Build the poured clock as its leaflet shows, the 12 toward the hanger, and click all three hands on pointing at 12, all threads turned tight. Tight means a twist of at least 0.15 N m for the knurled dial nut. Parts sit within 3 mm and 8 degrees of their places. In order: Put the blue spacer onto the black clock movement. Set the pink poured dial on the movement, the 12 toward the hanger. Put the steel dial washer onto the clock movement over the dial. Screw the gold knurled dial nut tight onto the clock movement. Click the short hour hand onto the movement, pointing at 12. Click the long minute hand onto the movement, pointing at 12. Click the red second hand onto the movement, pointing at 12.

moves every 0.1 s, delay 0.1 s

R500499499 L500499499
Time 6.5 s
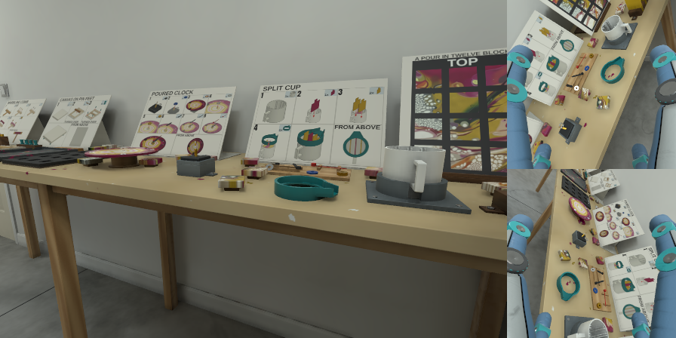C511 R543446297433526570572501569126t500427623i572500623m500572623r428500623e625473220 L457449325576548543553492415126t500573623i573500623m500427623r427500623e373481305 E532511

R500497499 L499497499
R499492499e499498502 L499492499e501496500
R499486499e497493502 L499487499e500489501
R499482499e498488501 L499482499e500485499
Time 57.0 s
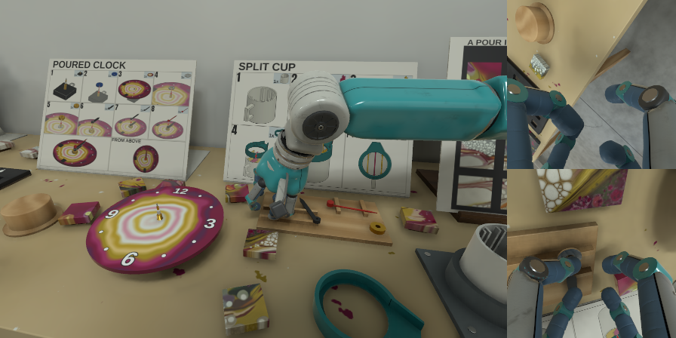C527 R505564346475589537449455574032t500478623i523500623m500523623r478500623e591514319 L402537284481586546588536469032t500526622i519500591m500480623r481500591e388522199 E466527

R501498499
R501494499
R501491499498500499500
R501492498494500496500
R502494497490500493500
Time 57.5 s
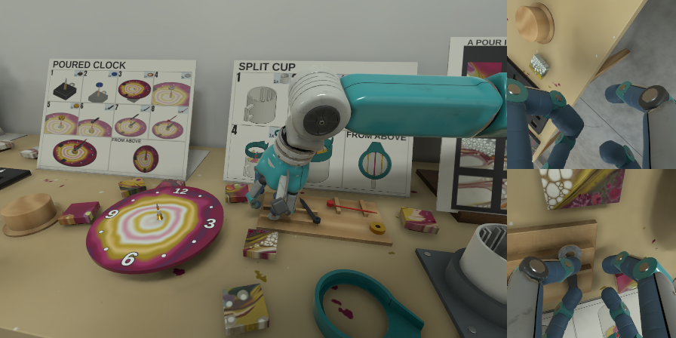C527 R505562346476590536449456574032t500478623i523500623m500523623r478500623e591513320 L402536284481586546588536469032t500526622i519500591m500480623r481500591e387522199 E466527

R502495496488500492500
R502496496487500492500e487491510
R502496496487500492500
R503496496488500491500
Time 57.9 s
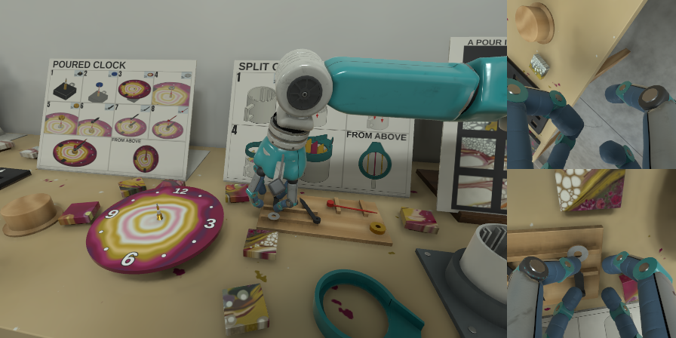C527 R506561344486597520445476580032t500478623i523500623m500523623r478500623e586509324 L402536284481587546588536469032t500526622i519500591m500480623r481500591e387522199 E466527

R503496496488500491500
R503496496489500492500
R501497497493500496500
hold
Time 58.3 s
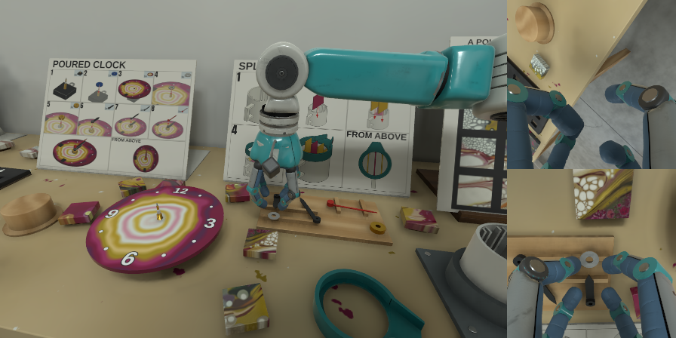C527 R508560342499600502443498582032t500478623i523500623m500523623r478500623e580507327 L402536284481586546588536469032t500526622i519500591m500480623r481500591e387522200 E466527

hold
R501508500500500500500
R501517500
R501518499
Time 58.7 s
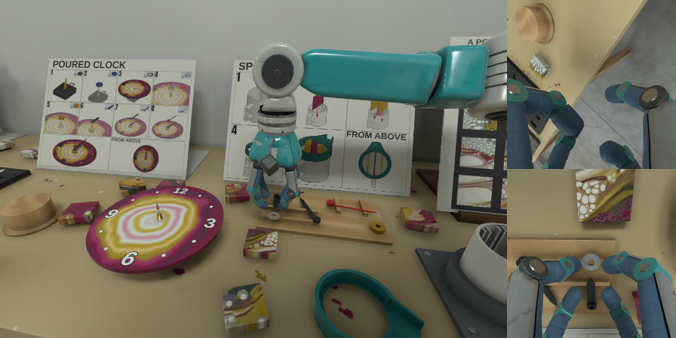C527 R508561342500600500443500582032t500478623i523500623m500523623r478500623e579508326 L402536284481586546588536469032t500526622i519500591m500480623r481500591e387522200 E466527

R501513499
R501508499
R501505500
hold
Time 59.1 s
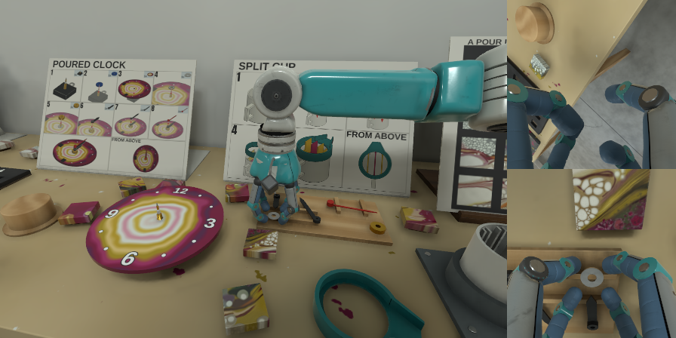C527 R508568342500600500443500582032t500478623i523500623m500523623r478500623e579511325 L402536284481587546588536469032t500526622i519500591m500480623r481500591e387522200 E466527

hold
hold
Rt500508500i492500500m500492500r507500500
Rt500512500i489500500m500489500r511500500
Ri489500500m500489500r511500500
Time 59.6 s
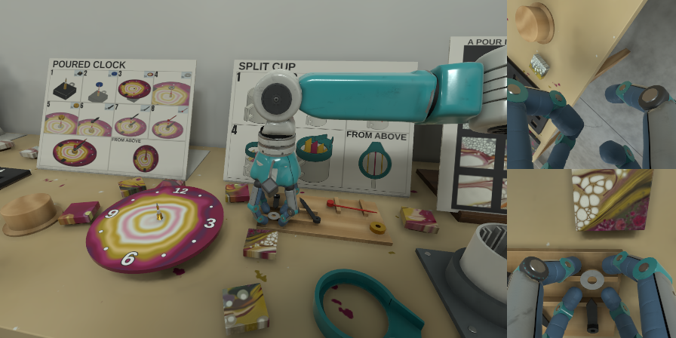C527 R508568342500600500443500582029t500479623i521500623m500522623r478500623e579511325 L402536284481586546588536469032t500526622i519500591m500480623r481500591e387522200 E466527

Rt500504498i494500498m500494498r506500498
Rt500504497i494500496m500493496r506500496
Ri494500496
R500497499
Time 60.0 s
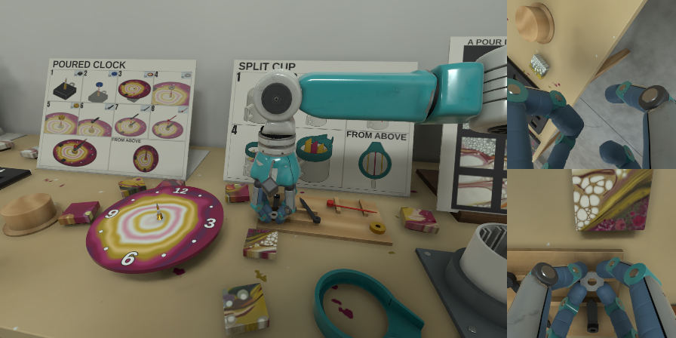C527 R508568342500600500443500582017t500486623i515500623m500516623r485500623e579511325 L402536284481586546588536469032t500526622i519500591m500480623r481500591e387522200 E466527

R500493499
R499487499501500501500r504500499
R497481498503500502500i499500500m500499500r501500500
R491478496507500505500
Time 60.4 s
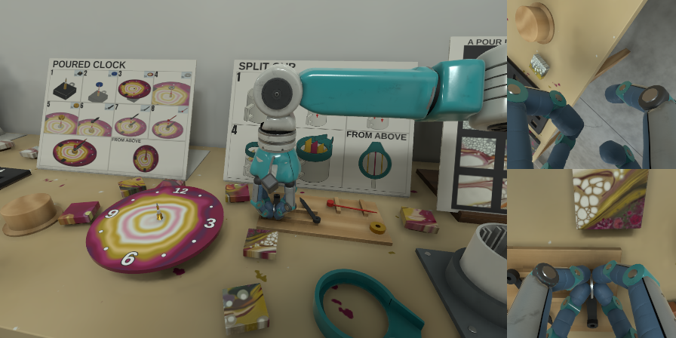C527 R508566342500600500443500582007t500489621i510500620m500510620r490500620e579510325 L402536284481587546588536469032t500526622i519500591m500480623r481500591e387522199 E466527

R483480493512500510500t500498502i502500503m500502503r498500503
R475482490515500513500t500500501i500500501m500500501r500500501
R469481488516499515500t500503499i495500498m500496498r505500498
R461481486513499513500t500499500i500500501m500501500r499500500
